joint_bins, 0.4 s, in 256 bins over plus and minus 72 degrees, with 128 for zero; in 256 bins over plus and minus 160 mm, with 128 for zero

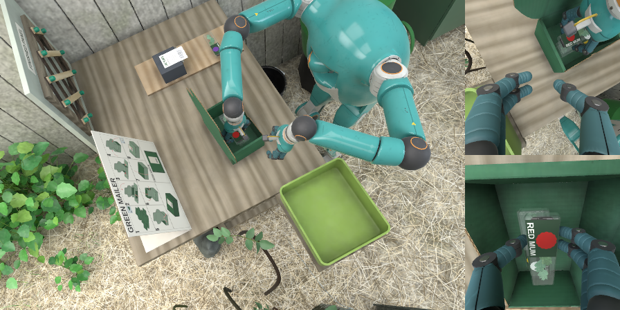R joints 126 29 -97 66 -70 82 -121, 564 3 60, 0 -9 -100, 100 1 0, 42, tips 0 -30 146, 12 31 146, -12 28 147. L joints 119 84 -78 110 -68 69 -66, 511 175 184, 22 -36 -91, -52 -83 21, 32, tips 0 25 146, 12 -24 147, -12 -23 147. Torso joints 414. Base. Camera 789 568 1254, -12 -38 -92, -84 53 -11

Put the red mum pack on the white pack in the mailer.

128 128 128 128 128 128 128 105 128 122 128 128 133 128 128 135 128 128 128 128 128 128 128 128 64 128 128 128 128 128 128 128 128 128 128 128 128 128
